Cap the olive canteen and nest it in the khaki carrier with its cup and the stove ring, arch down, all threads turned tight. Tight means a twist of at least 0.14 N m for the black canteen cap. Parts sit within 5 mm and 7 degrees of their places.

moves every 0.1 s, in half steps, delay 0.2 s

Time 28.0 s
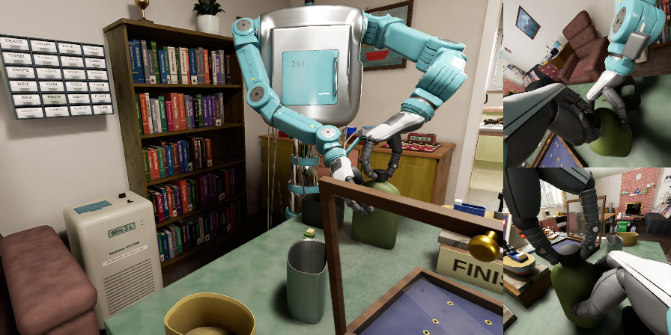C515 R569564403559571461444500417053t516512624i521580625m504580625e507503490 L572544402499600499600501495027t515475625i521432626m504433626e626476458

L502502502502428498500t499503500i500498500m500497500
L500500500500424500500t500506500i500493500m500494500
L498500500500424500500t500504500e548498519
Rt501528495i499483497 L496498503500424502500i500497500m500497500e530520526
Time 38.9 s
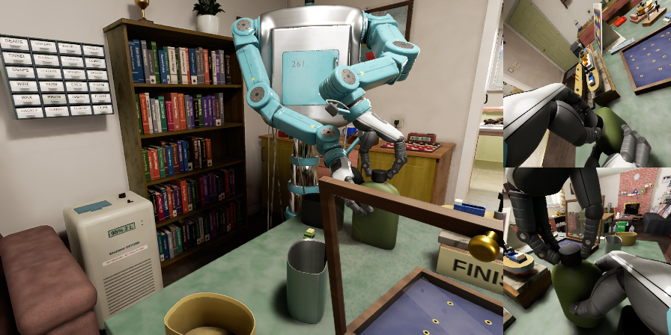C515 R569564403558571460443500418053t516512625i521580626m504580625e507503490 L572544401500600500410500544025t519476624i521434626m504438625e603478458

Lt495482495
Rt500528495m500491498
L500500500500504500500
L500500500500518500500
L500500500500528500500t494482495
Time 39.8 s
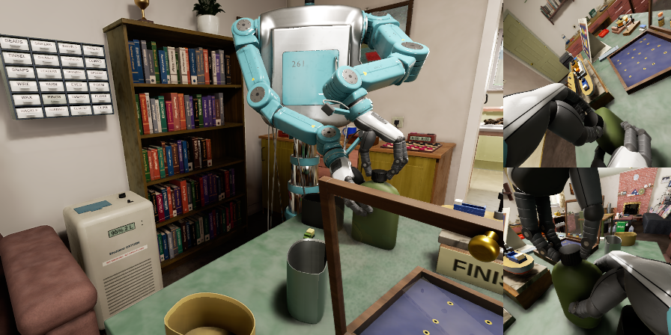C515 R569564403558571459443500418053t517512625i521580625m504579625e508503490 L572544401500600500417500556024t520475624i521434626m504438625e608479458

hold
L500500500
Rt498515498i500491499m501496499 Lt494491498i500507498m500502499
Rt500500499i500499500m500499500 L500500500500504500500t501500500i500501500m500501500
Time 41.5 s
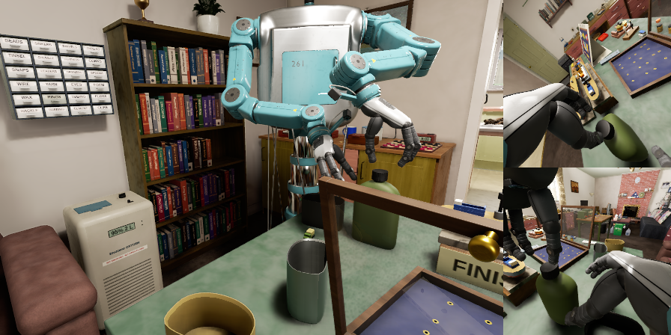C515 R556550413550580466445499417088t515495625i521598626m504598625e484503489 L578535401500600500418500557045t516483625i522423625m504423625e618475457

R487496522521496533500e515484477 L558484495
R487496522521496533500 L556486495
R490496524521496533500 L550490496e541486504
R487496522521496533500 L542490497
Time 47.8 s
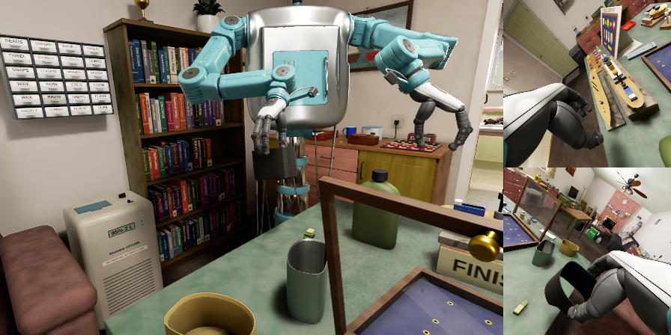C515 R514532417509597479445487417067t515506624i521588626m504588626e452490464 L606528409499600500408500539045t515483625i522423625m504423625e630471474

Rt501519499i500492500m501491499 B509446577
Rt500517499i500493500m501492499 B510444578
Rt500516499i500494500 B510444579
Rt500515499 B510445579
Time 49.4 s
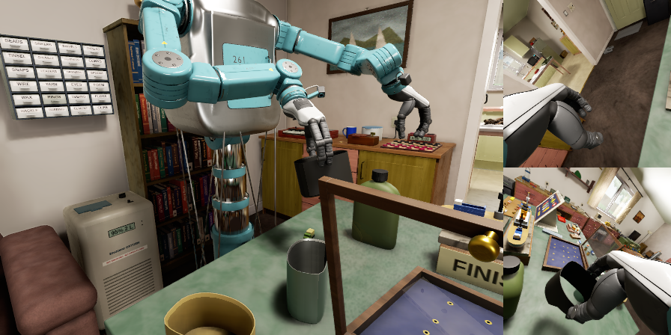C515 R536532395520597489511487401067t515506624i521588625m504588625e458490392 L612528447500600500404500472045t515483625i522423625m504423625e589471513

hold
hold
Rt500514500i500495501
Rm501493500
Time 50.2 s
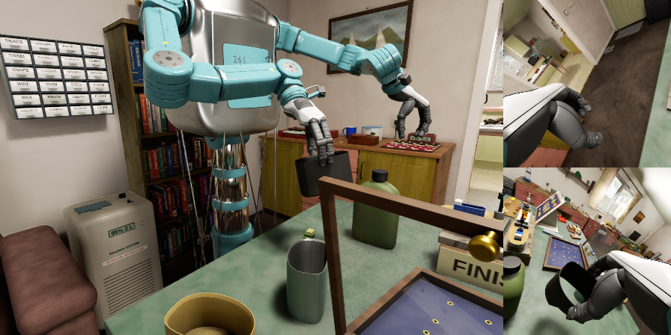C515 R536532395520597489510487401068t515506624i521589626m505588626e458490392 L612529447500600500404500472045t515483625i522423625m504423625e589471513

R490500485500504500500t501522499i500489500
R472504462500510500500t501520499i500491500m500491499
R453506435498514500500t501519499i500492500
R440508418498518502500t500518499e443482475
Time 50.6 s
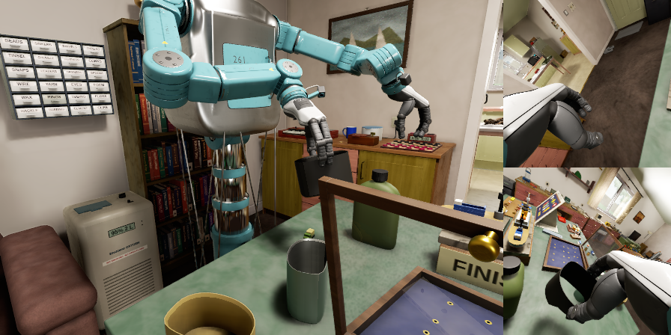C515 R534533391520597488507487401067t515506625i521588626m504588625e455490391 L612529448500600500404500472045t515483625i522423625m504423625e589471513

R435508409500520502500i500493500e441478475
R433508407500522502500t500517499e442476477
R433510407503522504500
R432510405503522506500
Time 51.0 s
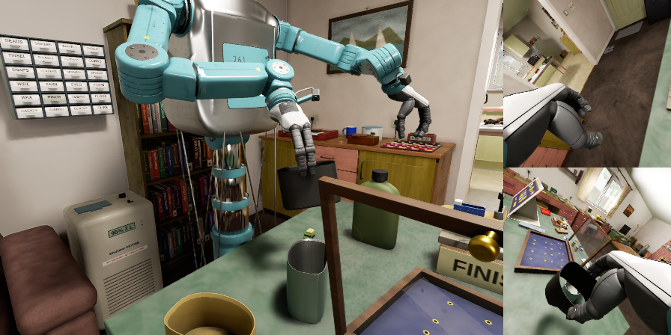C515 R520535373517598486494487401067t515506624i521588626m504588625e443486386 L612529447500600500404500472045t515483625i522423625m504423625e589471513

R432508405505522505500
R432508405507522505500e461472486
R434508405509522507500e470470487
R434506405509522509500e478474489
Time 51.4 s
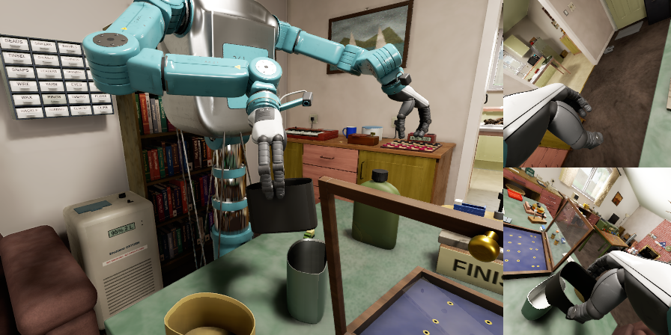C515 R508537356512598487480490403067t515506624i521588626m504588625e434481383 L612529447500600500404500472045t515483625i522423625m504423625e589471513

R434510405512520510500e489480492
R435514407512520510500m501492499e499484492
R445524420509518509500
R461540445507512507500
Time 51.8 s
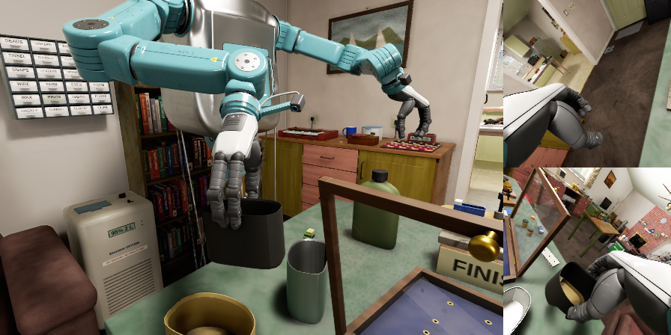C515 R492540334503600495464497407067t515506624i521588626m504588625e431477381 L612529447500600500404500472045t515483625i522423625m504423625e589471513

R481536471505506503500
R494518489
hold
hold
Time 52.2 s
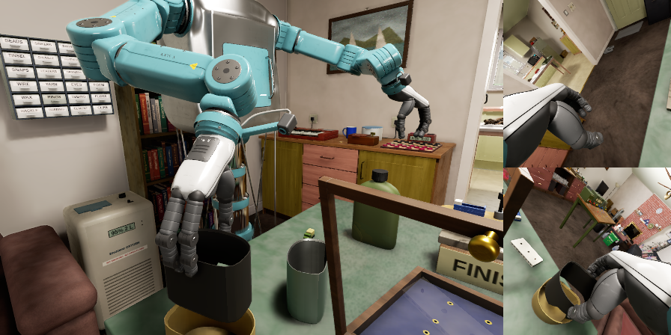C515 R487546326500600500459500409067t515506624i521588626m505588625e434478382 L612529447500600500404500472045t515483625i522423625m504423625e589471513

hold
R498502500
R498516502500502502500
R499530504
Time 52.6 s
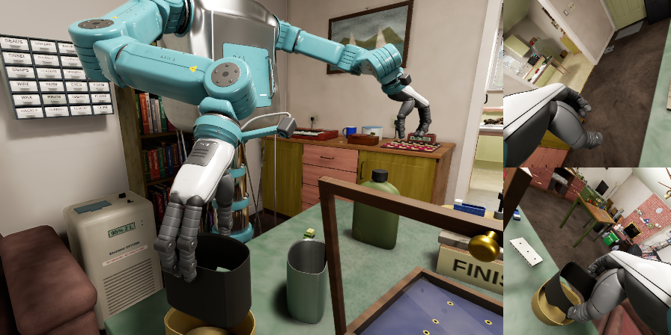C515 R487546326500600499459499409067t515506624i521588626m505588625e434478382 L612529447500600500404500472045t515483625i522423625m504423625e589471513

R499532504
R498526502
R500520500
R500516500
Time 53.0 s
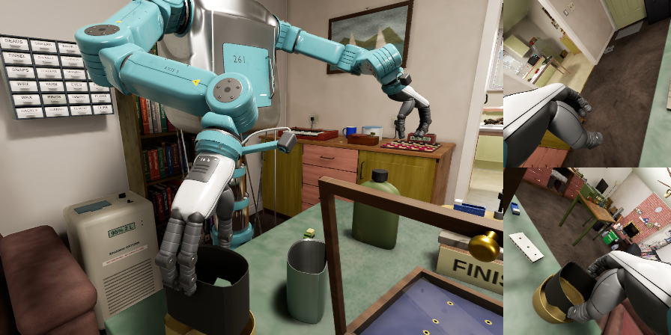C515 R486553327499600500458499409067t515506624i521588626m505588625e436480383 L612529447500600500404500472045t515483625i522423625m504423625e589471513

R502510500
R500504500
hold
hold
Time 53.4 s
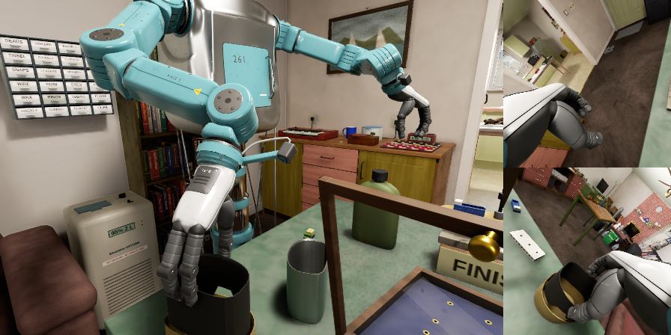C515 R486555327499600500458499409067t515506624i521588626m505588625e437482384 L612529447500600500404500472045t515483625i522423625m504423625e589471513

R500522500
R500544500
R500554502
R500550500
R500538500
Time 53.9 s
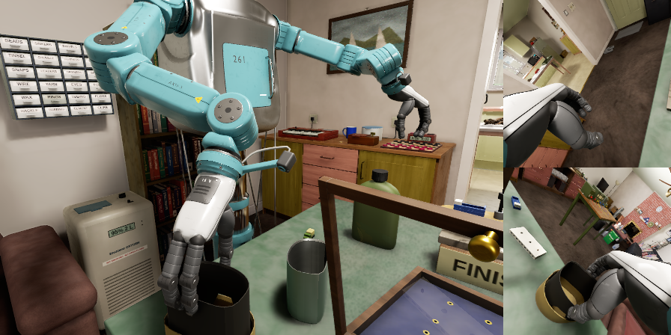C515 R486561327499600500458499409067t515506624i521588626m505588625e440485385 L612529447500600500404500472045t515483625i522423625m504423625e589471513

R500524500
R500512500
hold
hold
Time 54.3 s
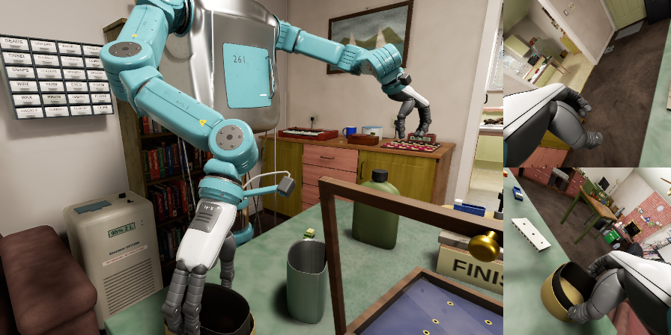C515 R486568327499600500458499409067t515506624i521588626m505588625e443487387 L612529447500600500404500472045t515483625i522423625m504423625e589471513

Rt501513500i500495500m500493499
R500500500500502502500t500504500i500498500m500498500
R498498500t500499500i500501500m500501500
R500496500500500500500t500499500i500501500m500501500
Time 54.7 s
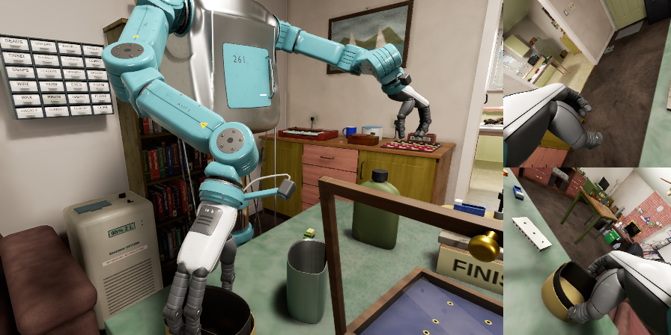C515 R486568327498600500458499409068t516505624i521589626m505588625e444487387 L612529447500600500404500472045t515483625i522423625m504423625e589471513

Rt500499500i500502500m500502500
R500490500t500498500i500503500m500502500
R500472502500496500500t500494500i500506500m500506500
R502452502498492498500t500497500i500503500m500503500e465474481
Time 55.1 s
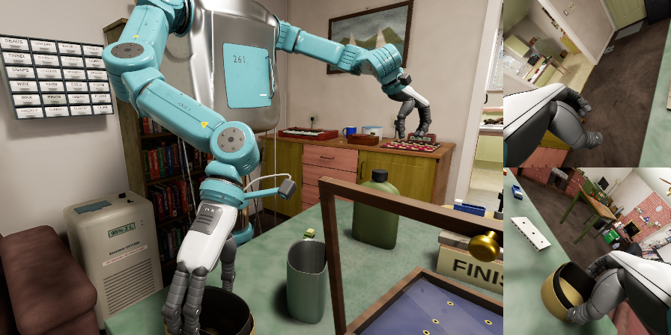C515 R486567327498600500458499409073t515503624i521591626m505590625e443487387 L612529447500600500404500472045t515483625i522423625m504423625e589471513

R503426504493484497500t500496500i500503500m500504500
R505406507489474496500i500501500
R507402509487468494500t500499500
R509408509485466496500
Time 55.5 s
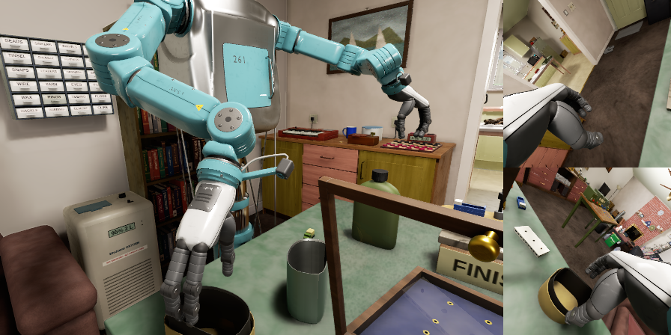C515 R487555327500600496466496406082t515498624i521595626m505595625e432480383 L612529447500600500404500472045t515483625i522423625m504423625e589471513

R512414510483464497500
R512416512483462497500
R514420514484464499500
R516422514484464499500
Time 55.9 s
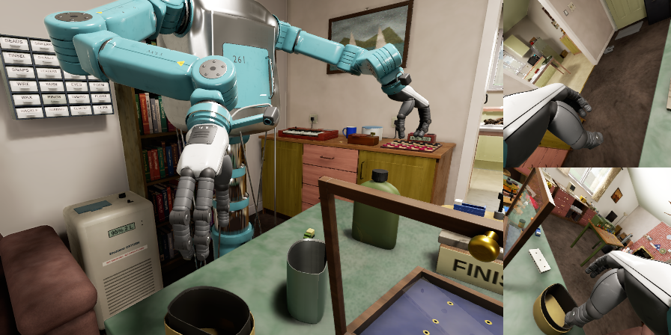C515 R489534329506598483493484402083t515498624i521596626m505596625e419472382 L612529447500600500404500472045t515483625i522423625m504423625e589471513

R523428517486464500500e469460497
R527434520486464502500
R534442525486462502500
R542452532488462502500
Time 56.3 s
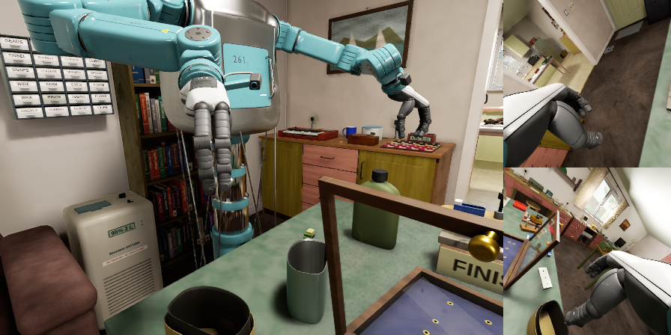C515 R494518332511596474519472406083t515498624i521596626m505596625e412464381 L612529447500600500404500472045t515483625i522423625m504423625e589471513

R553464538490462504500
R562482545495460505500
R566504544499460508500
R561522541502462510500
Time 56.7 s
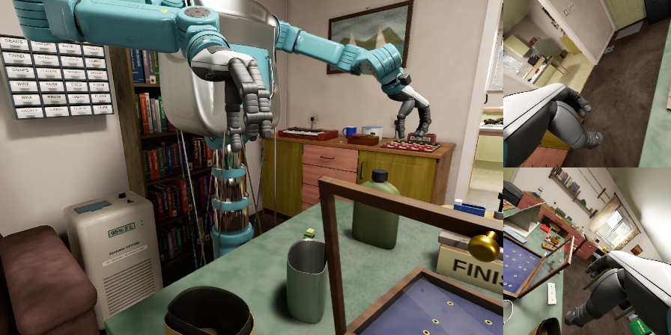C515 R503511339516594471542467415083t515498624i521596626m505596625e413462381 L612529448500600500404500472045t515483625i522423625m504423625e589471513

R552538534506464511500
R543548528508464513500
R534558521508464515500e529506493
R529564518511464517500
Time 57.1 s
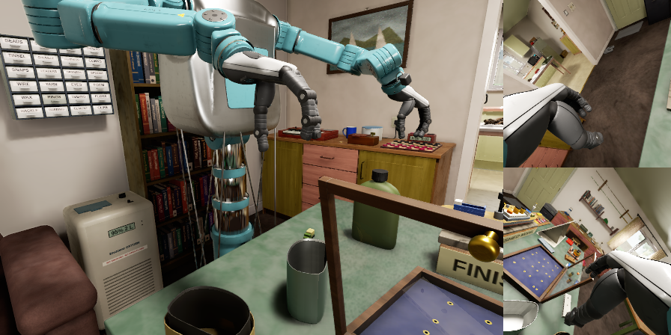C515 R516518348515597479568474432083t515498624i521596626m505596625e419466379 L612529447500600500404500472045t515483625i522423625m504423625e589471513

R524570512513466516500
R520574511515466516500
R515580508515466516500
R513586506514468514500
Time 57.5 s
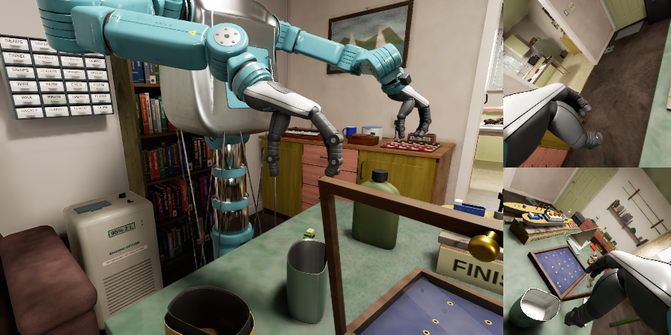C515 R521532351507599490586489450083t515498624i521596626m505596625e427468378 L612529447500600500404500472045t515483625i522423625m504423625e589471513

R511584504512476510500
R507572503507486507500
R502544502505492503500
hold
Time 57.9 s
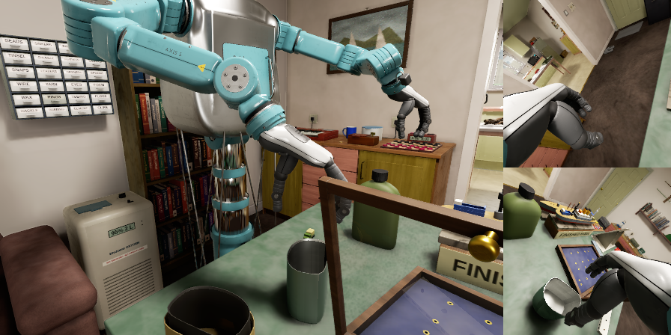C515 R523547352501600499594499465083t515498624i521596626m505596625e436472379 L612529447500600500404500472045t515483625i522423625m504423625e589471513

hold
hold
hold
R500518498
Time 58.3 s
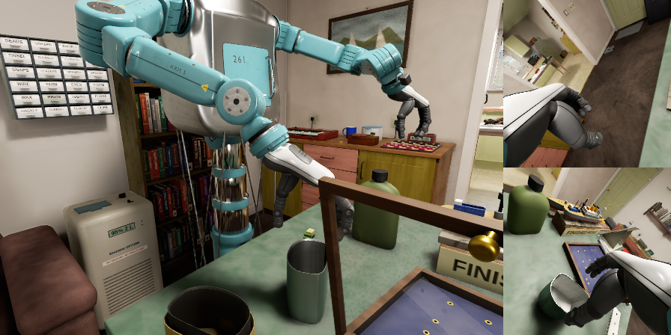C515 R523551353500600500594500467083t515498624i521596626m505596625e437472379 L612529447500600500404500472045t515483625i522423625m504423625e589471513

R500538498
R500550498
R500552498t500503500i500498500m499497500e522520509
R500546500t500505500m500498500e522518509
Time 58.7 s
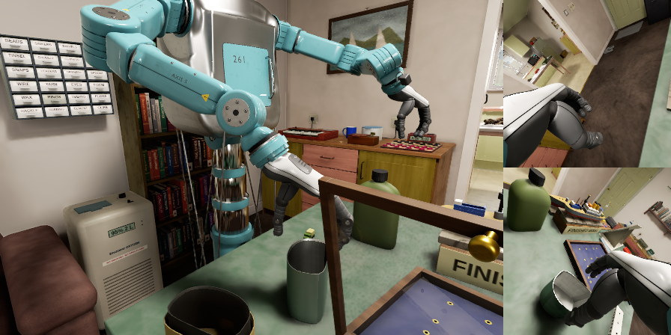C515 R523557352500600500594500467083t515498624i521596626m505596625e440475380 L612529447500600500404500472045t515483625i522423625m504423625e589471513

R502534498t500516501i500491501m500495500e516514510
R500518500t500502500i500499500m500499500e509508505
Rt500496500
Ri500503499
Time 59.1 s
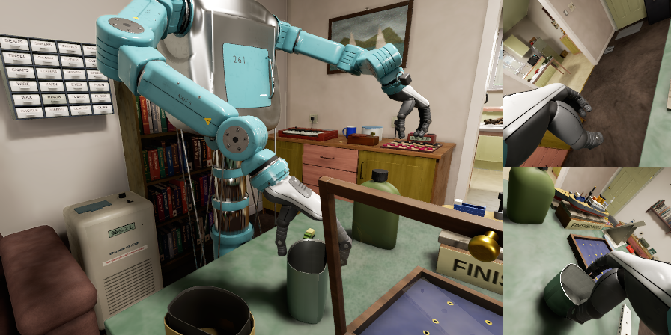C515 R523565352500600500594500467068t515508625i521590626m504592625e443478382 L612529447500600500404500472045t515483625i522423625m504423625e589471513

R502500500t500501499i500499499m500497500
Ri500496500m500495500
Ri500495500m500495500
Rt500505500i500494500m500495500
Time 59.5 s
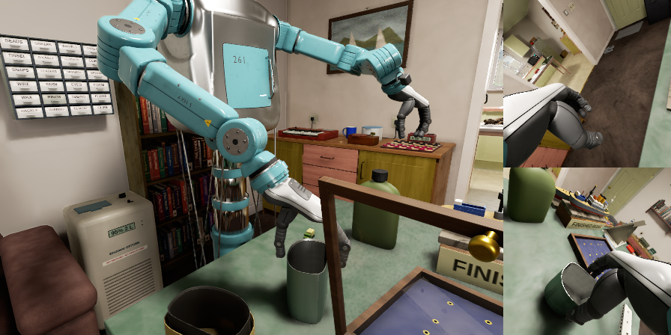C515 R523565352500600500594500467071t516505624i521591625m504590625e444479382 L612529447500600500404500472045t515483625i522423625m504423625e589471513

Ri500495500m500496500
Rt500510500i500495500
Rt501520499i499489500m500494499
Rt501529496i499483499m500491499
Rt501524497i500485499m500492499
Rt501522497m500491499
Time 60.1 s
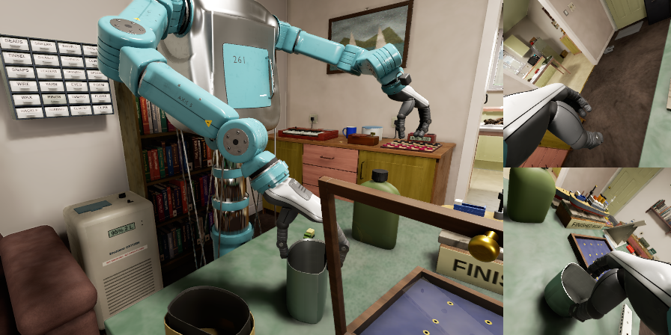C515 R523565352500600500594500467060t515510624i521585625m504586625e444479382 L612529447500600500404500472045t515483625i522423625m504423625e589471513

Rt501518498i500488499m500492499
Rt501515499i499490500m500494500
Rt501512499i499492499m500495499
Rt500510500i500493500
R500486500498502498500t501516499i500489500m500493499
R500460500498504498500t501522497i500486499m500492499
R500430500497510496500t501527496i500483499m500491499
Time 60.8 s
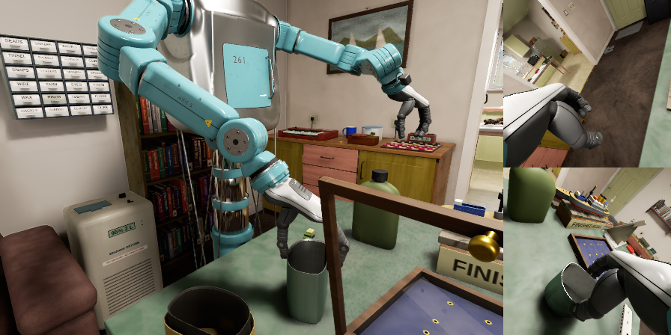C515 R523563352500600499594500466061t515509625i521585626m504585625e443478381 L612529447500600500404500472045t515483625i522423625m504423625e589471513

R498404500495518497500t502529495i500482498m500490498
R498390502493526493500t501526496i499483499m500490499
R500386502492532489500t501524497i499484499m500491499
R500388502492536487500t501522497i499485499m500492499
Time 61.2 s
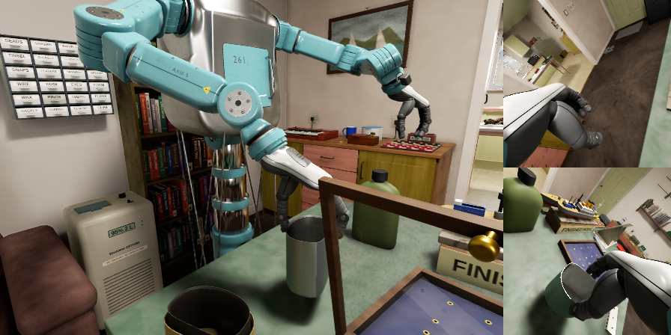C515 R523546352503600496589496455060t515510625i521585626m504585625e434472379 L612529447500600500404500472045t515483625i522423625m504423625e589471513

R500390500492538487500t501521497i500486499
R496394499492538487500t501520498i500487499e483476495
R491400497494536487500m501493499e487474494
R487406492494536489500t501519498i500488499e489476494
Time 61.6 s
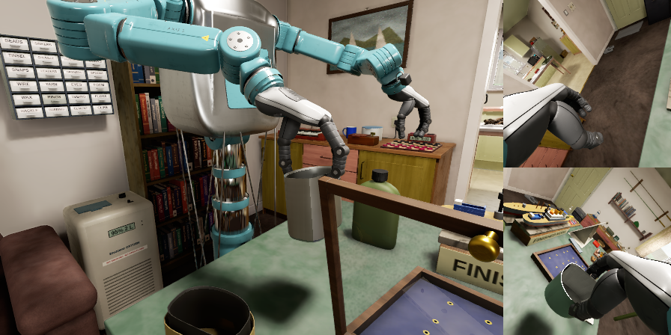C515 R523524352510599488574485434061t515510625i521585626m504585625e427468378 L612529447500600500404500472045t515483625i522423625m504423625e589471513

R478416487496538488500t501520498m500493499e491480495
R471424480496538488500e487480496
R459434474496538490500
R448448466499538492500
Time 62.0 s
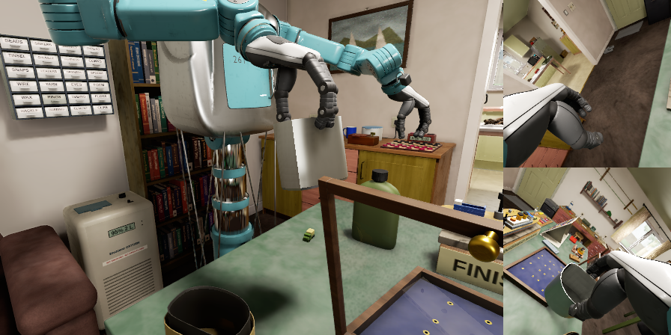C515 R517504348515597481548476416061t515510625i521585626m504585625e425464377 L612529447500600500404500472045t515483625i522423625m504423625e589471513

R436462455499538492500
R425482449501538496500
R420498444504540497500
R424516445506540497500
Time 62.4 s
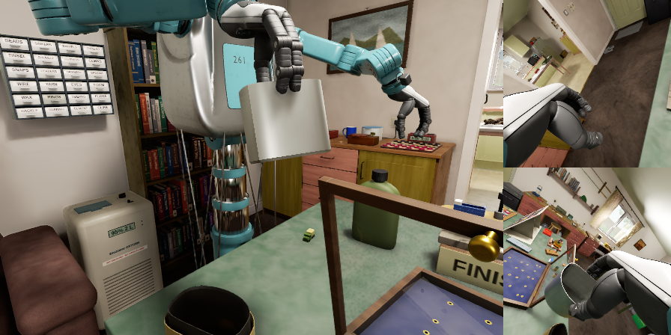C515 R503497339513596477522475406061t515510625i521585626m504585625e418460378 L612529447500600500404500472045t515483625i522423625m504423625e589471513

R434532454508538499500
R447548462510538500500
R461558470512536500500
R472568478516536501500e526518496
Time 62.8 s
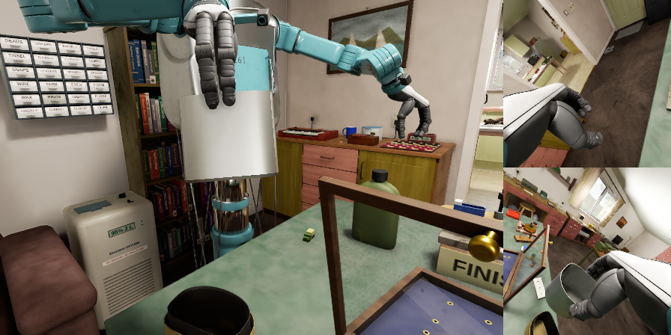C515 R491504330509598480498480402061t515510625i521585626m504585625e415460379 L612529447500600500404500472045t515483625i522423625m504423625e589471513

R481576485519534503500
R490586489519534505500
R497596494519532505500
R500594498517526505500
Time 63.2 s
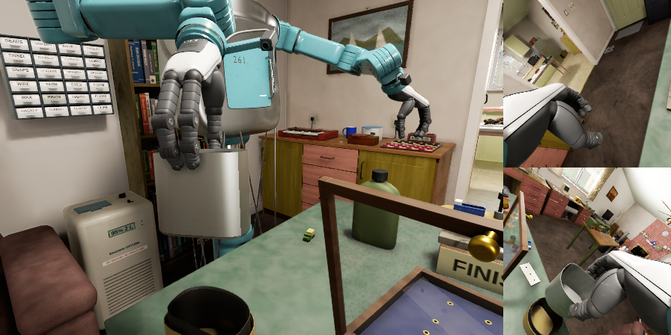C515 R487520327503600491473493404061t515510625i521585626m504585625e422466378 L612529447500600500404500472045t515483625i522423625m504423625e589471513

R502584500511518504500
R500558500505510503500
R500526500
hold
